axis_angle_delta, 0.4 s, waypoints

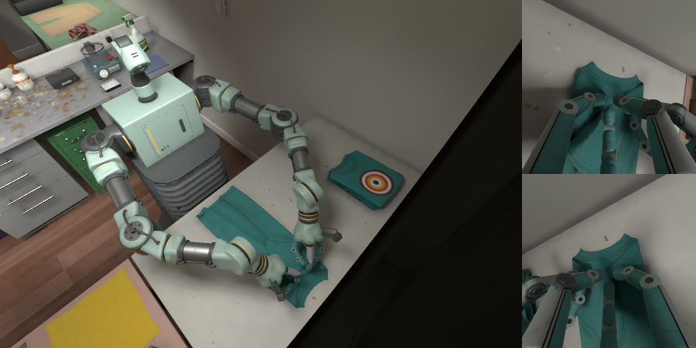R 741 -28 45, 43 41 -80, -57 -56 -59, 14, tips 0 -15 146, 13 7 147, -13 8 146. L 743 47 48, 43 -41 -81, 57 -56 59, 14, tips 0 15 147, 13 -7 147, -13 -8 146. Base. Camera 896 -237 901, -48 39 -78, 69 72 -6

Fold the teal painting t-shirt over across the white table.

right position: 0.1 0.0 -2.1; gripper: 1.5; thumb: 0.0 0.0 0.0; index: 0.0 0.0 0.0; middle: 0.0 0.0 0.0
left position: -0.1 0.0 -2.3; gripper: 1.5; thumb: 0.0 0.0 0.0; index: 0.0 0.0 0.0; middle: 0.0 0.0 0.1
